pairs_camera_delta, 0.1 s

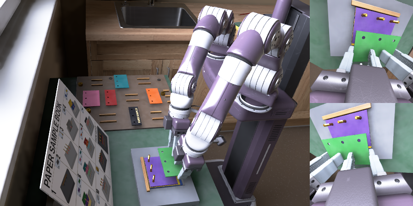R 65 152 942, -10 93 36, -20 -37 91, 39. L 81 202 875, -20 64 74, -16 -77 62, 38. Base. Camera 1555, 8 -81 -59

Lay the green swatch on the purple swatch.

R: position x=-3 y=+0 z=-3 rotation rx=-0.8 ry=-0.1 rz=-0.1 grip=-2 | L: position x=-2 y=-1 z=+3 rotation rx=+0.7 ry=+0.2 rz=+0.1 grip=-2 | base forward=+0 left=+0 turn_left=+0.0
